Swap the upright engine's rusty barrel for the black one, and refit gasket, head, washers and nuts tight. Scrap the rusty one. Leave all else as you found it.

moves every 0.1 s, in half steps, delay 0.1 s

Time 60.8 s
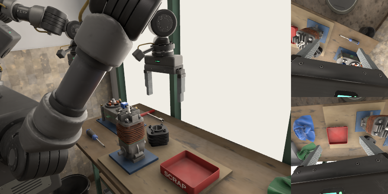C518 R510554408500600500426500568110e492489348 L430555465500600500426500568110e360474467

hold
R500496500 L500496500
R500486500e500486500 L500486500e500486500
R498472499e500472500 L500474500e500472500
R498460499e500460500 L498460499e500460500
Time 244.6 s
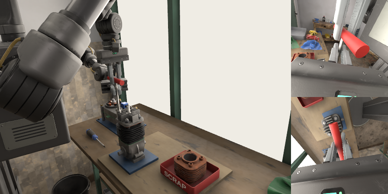C518 R466551452500600500409500459019e490459396 L467559447525500403403500475010e407534557

R500500500500536500500
hold
hold
R500500502500492500500 L498500500500500500512
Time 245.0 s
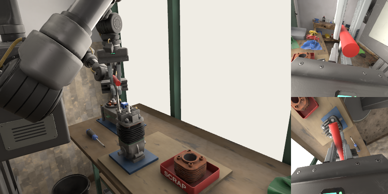C518 R466551452500600500404500472019e491459397 L467559447525500403403500475010e407534557

R500500502500480500500
R500500500500482500500
R498498500500490500500 L498498500
R498488500500492500500 L498492504
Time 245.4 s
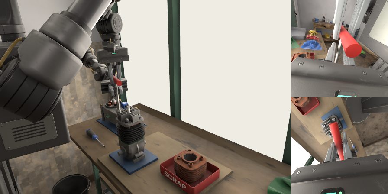C518 R466551452500600500407500463019e490459397 L467559447525500403403500475022e407534557

R500476500500484500500 L499484508
R500476500500456500500e483480485 L497478512
R498482498500428500500e481478487 L495476512
R498486498500412500500e481480489 L495478512
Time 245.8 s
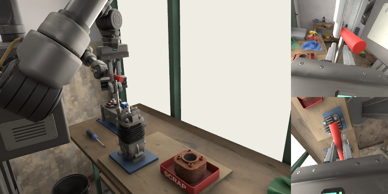C518 R466547452500600500422500438019e487456394 L466555449525500403403500475022e404532558

R500486500500406500500e481480489 L497480510
R502488500500406500500e479482489 L498488506
R500488500500408500500e479482491
R500488498500410500500e481484491
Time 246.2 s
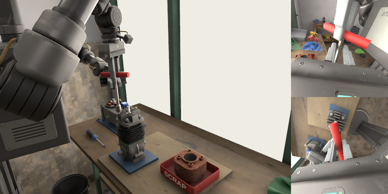C518 R466545452500600500468500405019e484453393 L466552451525500403403500475022e402530559

R500490498500416500500e481486491
R500492500500436500500e486490493
R500494500500460500500e492492497 L500500500500500500478
R500496500500480500500
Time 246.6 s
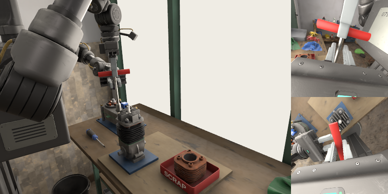C518 R466544452500600500519500402019e481450392 L466552450525500403403500475022e402530559

hold
hold
hold
hold
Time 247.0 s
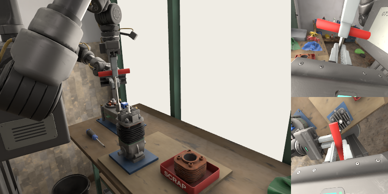C518 R466543452500600500525500403019e481450391 L466553451525500403403500475009e402530559

hold
hold
R500500500500500500521
hold
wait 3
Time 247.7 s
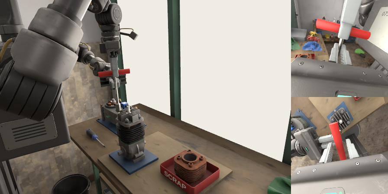C518 R466543452500600500525500403040e481450392 L466553451525500403403500475009e402530559

hold
R500490498
R500476498
R504456496
R511440491500498500500
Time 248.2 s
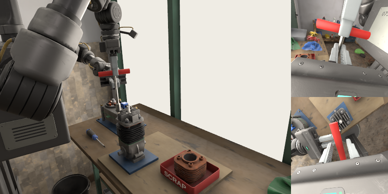C518 R466540452500600500525500403040e479448389 L466553451525500403403500475009e402530559

R533446478502492500500 L496496506
R560470458500486500500 L493492520
R581488445500482500500e520488441 L489484547
R587496442500480500500 L483476575
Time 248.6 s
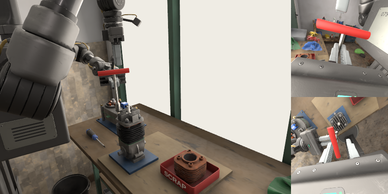C518 R474532446500600500531500405040e481445379 L465552454525500403403500475009e397529560

R573496449500482500500 L480472597500500506500
R552496463500486498500e510500475 L482476601501500516500e416472507
R531496478e503498482 L496486598506498538500
L514504591510494565500
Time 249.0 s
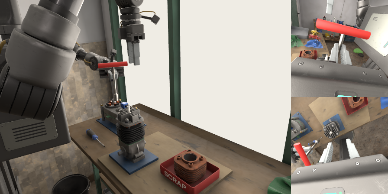C518 R488531437500600500542500409040e484444371 L462547472525503403403493475009e381523562

R504500498500500500500 L530518588514488589500
L539526586516480601500
L543528585519472605500
L543530585519464605500e544440491
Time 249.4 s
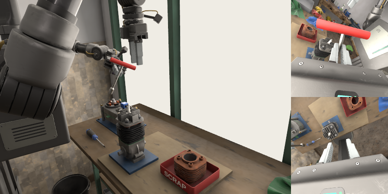C518 R489531437500600500542500409040e484444371 L466550488525525406422447466009e381518561

L542530588520456603500
L542528588520448601500
L542528588522442595500
L542528590524436591500
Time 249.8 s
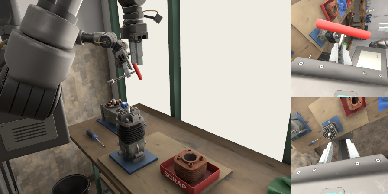C518 R489531437500600500542500409040e484444371 L474556506522553418487419443009e390506559

L542528590525430585500
L542526592527422578500
L540526592529418572500
L540524592528414566500
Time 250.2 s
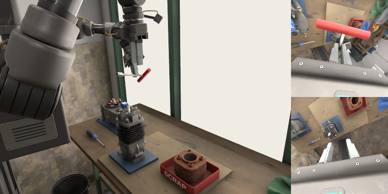C518 R489531437500600500542500409040e484444371 L484563527517580442567448448009e409495551

L540524592530408560500
L542524594533404554500e593484446
L540526592535404546500
L538528588536406536500
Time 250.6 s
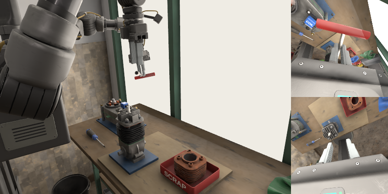C518 R489531437500600500542500409040e484444371 L492568546510594468599489498009e428492541

L533540578534414528500
L528552564529430518500
L519574549523448513500
L514592535516464507500
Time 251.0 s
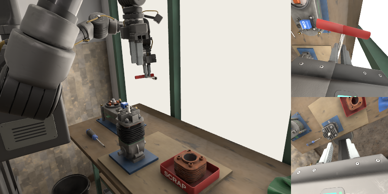C518 R489531437500600500542500409040e484444371 L498577560503600492587501550009e442501534

L507608520510480503500
L504616508504492500500
L502622500
L500624498
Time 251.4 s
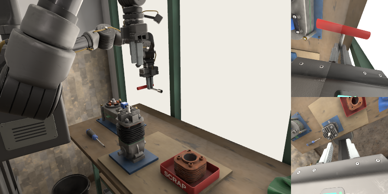C518 R489531437500600500542500409040e484444371 L499596564501600498580500560009e445513535

L500624500
L500626500
L502616498502500500500
L500602498
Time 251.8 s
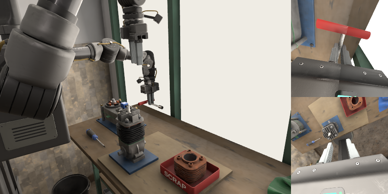C518 R489531437500600500542500409040e484444371 L499625564502600498580500560009e449536531

L500572500
L500544500
L500520500500500500527
hold
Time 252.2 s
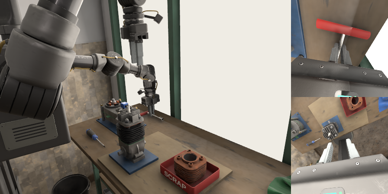C518 R489531437500600500542500409040e484444371 L499638564502600498580500560009e451545526

hold
hold
hold
hold
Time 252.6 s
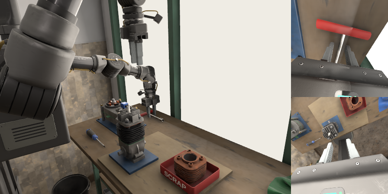C518 R489531437500600500542500409040e484444371 L499639564501600498580500560036e451547525

hold
hold
L500486500
L500468500
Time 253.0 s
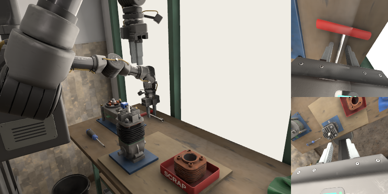C518 R489531437500600500542500409040e484444371 L499638564501600498580500560036e451546525

L500436500
L498410500
L500390500
L498388498
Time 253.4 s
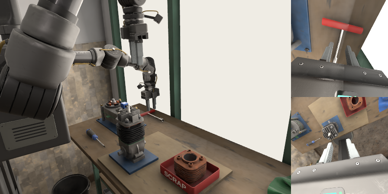C518 R489531437500600500542500409040e484444371 L499625564502600498580500560036e449536531

L500388498
L498398498
L500424498
L498452500
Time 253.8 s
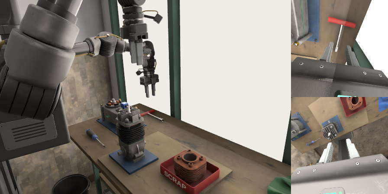C518 R489531437500600500542500409040e484444371 L499601564502600498580500560036e445518535

L500478500
L500492500
hold
hold
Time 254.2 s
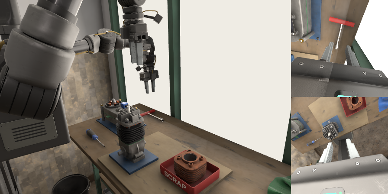C518 R489531437500600500542500409040e484444371 L499599564502600498580500560036e445516535

hold
hold
hold
hold
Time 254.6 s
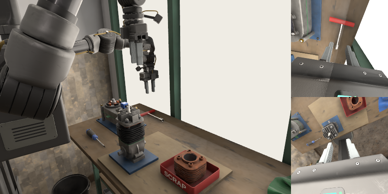C518 R489531437500600500542500409040e484444371 L499599564501600498580500560036e445516535

hold
hold
hold
hold
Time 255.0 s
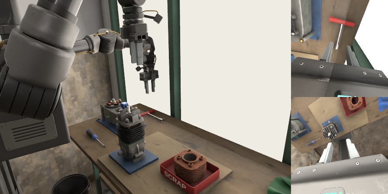C518 R489531437500600500542500409040e484444371 L499599564501600498580500560036e445516535

done
